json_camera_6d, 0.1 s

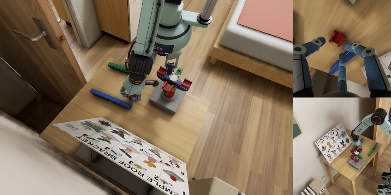R -72 -10 756, -20 42 88, -40 79 -47, 41, tips 0 -50 147, 15 8 147, -15 9 147. Camera 709, 5 -50 -87
{"arm": {"position": [-0.072, -0.010, 0.756], "rotation": [0.892, 0.452, -0.009, -0.404, 0.786, -0.469], "gripper": 0.041, "thumb": [0.000, -0.050, 0.147], "index": [0.015, 0.008, 0.147], "middle": [-0.015, 0.009, 0.147]}}

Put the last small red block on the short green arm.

{"arm": {"position": [-0.073, -0.002, 0.770], "rotation": [0.892, 0.452, -0.009, -0.404, 0.785, -0.469], "gripper": 0.041, "thumb": [0.000, -0.050, 0.147], "index": [0.015, 0.008, 0.147], "middle": [-0.015, 0.009, 0.147]}}
